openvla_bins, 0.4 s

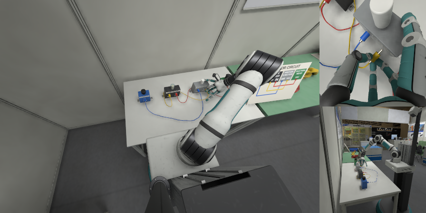R 411 -129 914, -55 31 78, 84 24 50, 9, tips 0 -13 146, 97 -39 139, 8 10 146, -6 10 144, -89 -29 145. Base. Camera 777, 0 -51 -86

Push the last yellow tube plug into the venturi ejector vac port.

128 129 130 143 126 129 23 128 128 128 129 128 128 128 128 127 128 128 128 128 128 128 128 128 128
